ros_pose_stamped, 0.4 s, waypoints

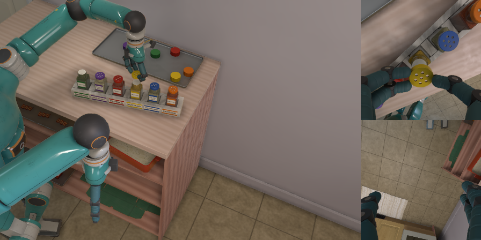R 510 -252 1150, 0 0 -100, 0 100 0, 126, tips 0 -75 146, 12 74 147, -12 74 147. L 519 305 1033, 0 -1 -100, 61 -80 1, 29, tips 0 25 130, 12 -22 131, -12 -21 130. Base. Camera 666 -685 1947, 3 65 -76, 100 5 8
right_pose: {position: {x: 0.5096, y: -0.2522, z: 1.1501}, orientation: {x: 0.000, y: -1.000, z: 0.000, w: 0.000}}
right_gripper: {position: 0.1261}
right_thumb: {thumb_x: 0.0000, thumb_y: -0.0749, thumb_z: 0.1456}
right_index: {index_x: 0.0115, index_y: 0.0736, index_z: 0.1467}
right_middle: {middle_x: -0.0115, middle_y: 0.0736, middle_z: 0.1467}
left_pose: {position: {x: 0.5192, y: 0.3052, z: 1.0329}, orientation: {x: 0.948, y: 0.319, z: 0.001, w: 0.004}}
left_gripper: {position: 0.0289}
left_thumb: {thumb_x: 0.0000, thumb_y: 0.0246, thumb_z: 0.1298}
left_index: {index_x: 0.0115, index_y: -0.0219, index_z: 0.1308}
left_middle: {middle_x: -0.0115, middle_y: -0.0208, middle_z: 0.1304}
base: {forward: 0.0000, left: 0.0000, turn_left: 0.000}

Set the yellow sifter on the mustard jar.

right_pose: {position: {x: 0.5095, y: -0.2520, z: 1.1501}, orientation: {x: 0.000, y: -1.000, z: 0.000, w: 0.000}}
left_pose: {position: {x: 0.5175, y: 0.3075, z: 1.0048}, orientation: {x: 0.947, y: 0.319, z: -0.018, w: 0.028}}
left_gripper: {position: 0.0141}
left_thumb: {thumb_x: 0.0000, thumb_y: 0.0186, thumb_z: 0.1274}
left_index: {index_x: 0.0115, index_y: -0.0174, index_z: 0.1293}
left_middle: {middle_x: -0.0115, middle_y: -0.0163, middle_z: 0.1285}
base: {forward: -0.0001, left: 0.0000, turn_left: 0.000}
